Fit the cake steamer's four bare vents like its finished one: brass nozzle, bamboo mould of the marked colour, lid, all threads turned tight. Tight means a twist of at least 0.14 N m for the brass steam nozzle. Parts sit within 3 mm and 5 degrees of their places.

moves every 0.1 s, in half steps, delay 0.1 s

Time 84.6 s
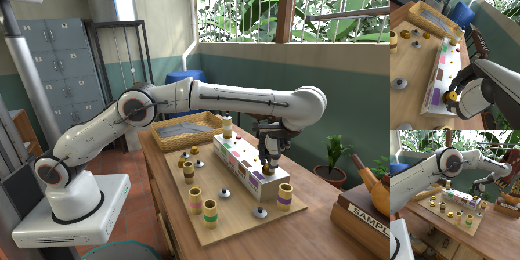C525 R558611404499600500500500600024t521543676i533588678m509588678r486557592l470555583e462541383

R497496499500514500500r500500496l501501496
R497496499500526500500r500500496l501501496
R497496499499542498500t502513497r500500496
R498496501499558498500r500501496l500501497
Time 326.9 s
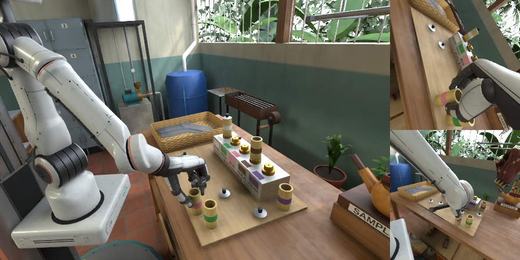C525 R491624385531595493551490585034t522536676i534591678m509591677r486557590l470556581e386500393

Rr499500496
Rr500501496l500501497
R500500500r500501496l500501497
R501500502
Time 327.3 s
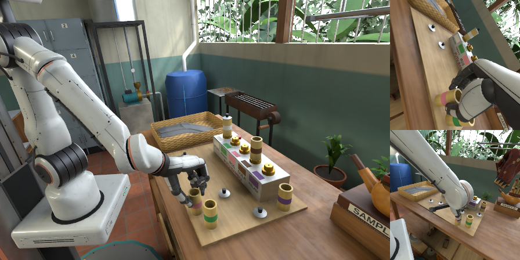C525 R491624385531595493551490585033t522536676i534590678m508591678r486557585l470557577e386500393

Rr500501496l500501497
hold
hold
R504482502500498500500r499502498l500501499
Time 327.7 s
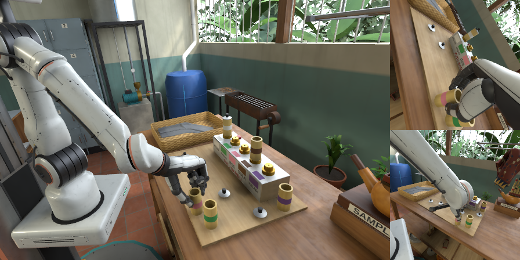C525 R491624385531595493551490585033t522536676i534590678m508591678r486558581l469558573e386500393

R510464510
R525450527500496500500
R542444545502492499500
R561446564502488499500
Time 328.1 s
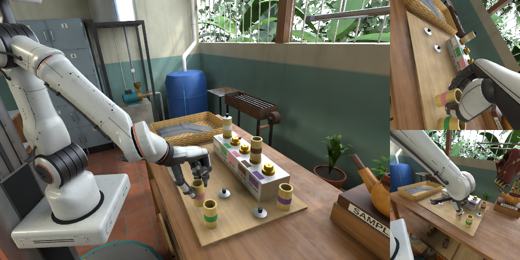C525 R495616389531595493549490587033t522535676i534590678m508591678r486560580l469559573e383500394

R574450578501486502500
R579454586500484500500
R579454586502482499500
R578454585503482498500
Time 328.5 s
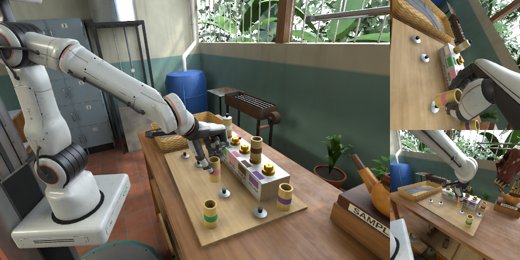C525 R513604409530595497537491592033t522535676i534590678m508591678r486560580l469559573e394500391

R579454584503482498500
R581452587502482496500
R579454584502484496500
R575456579504486495500
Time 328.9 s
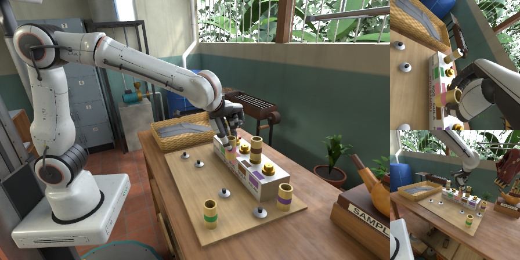C525 R529595426530595500526491596033t522535676i534590678m508591678r486560580l469559573e406502392

R570462575504488495500t500515497m501493497r500501499
R552484556502492496500
R534504536
R515508514503498498500
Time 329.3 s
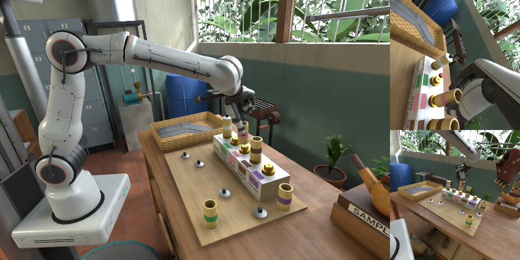C525 R543590440531595503519491598034t521535677i534590678m509591678r486561579l469559572e420506395

hold
hold
hold
hold
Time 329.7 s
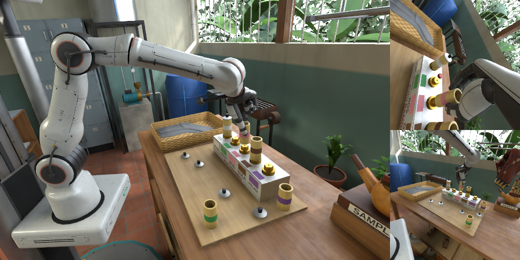C525 R544591442531595505518489598034t521535677i534590678m509591678r486561579l469559572e423507396

hold
hold
R498496497
hold
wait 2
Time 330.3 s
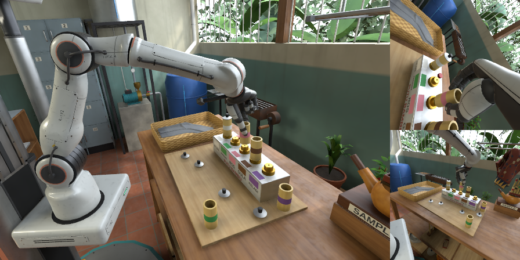C525 R544591441532595505518489598034t521535677i534590678m509591678r486561579l469559572e423507396

hold
R499508503497500502500
R503518505494500506500
R502528503494500506500
R498532501
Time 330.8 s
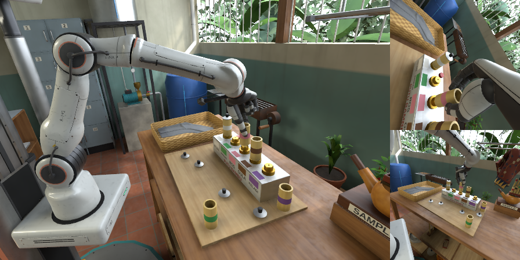C525 R545593442529596502518492598034t521535677i534590678m509591678r486561579l469559572e425508396

R497526499
R497516499
R497508499
hold
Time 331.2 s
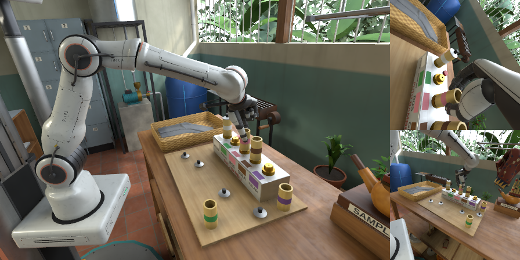C525 R545599442528596501519493598034t521535677i534590678m509591678r486561579l469559572e427509397

hold
Rt500508498i499497499m500497499
Rt500499500i500499500m500499500
R499498498500502500500i500501500m500501500
R499496498t500499500i500502500m500502500
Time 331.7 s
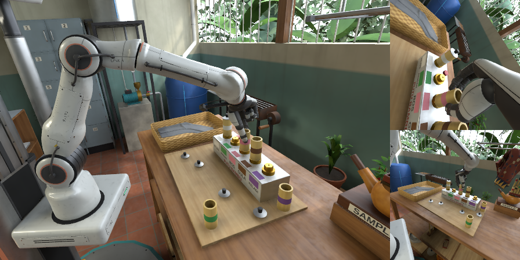C525 R545599442528596501519493598036t521534677i534590678m509591678r486561579l469559572e427509397

R496482498500500500500t500499500i500503500m500502500
R495466496t500498500i500503500m500503500
R489448485502510503500t500492500i500511500m500510500r500500504l501498503
R482442469504524507500t500488500i500515500m500515500r500498505l500498504
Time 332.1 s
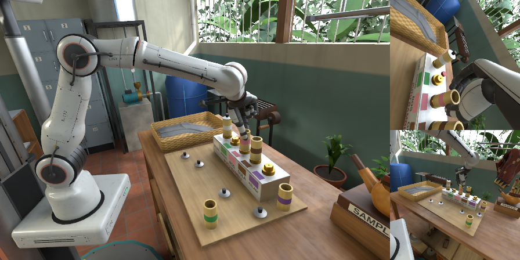C525 R544595442528596501520493598041t521532677i534594678m509595678r486561579l469559572e425509397

R468450443509546511500t500486500i500517500m500517500r500497510l501497508
R456468422511564515500t500492500l500499505
R454490418508570514500t500498500r500500505
R457506423505570513500r500500503l501500502
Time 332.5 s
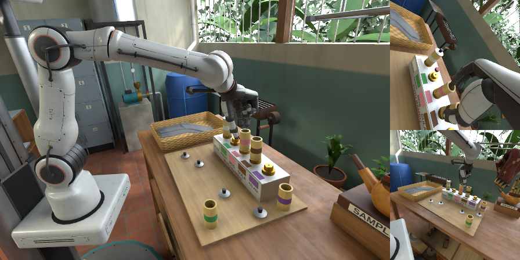C525 R537586428519598498556491582072t521519677i534612678m509613678r486557589l469556580e412503394

R463512434503564510500r500500503l501500502
R467514441501560506500r500500503l501500502
R470514450499552503500r500500503l500500502
R473514456498548501500l500500502
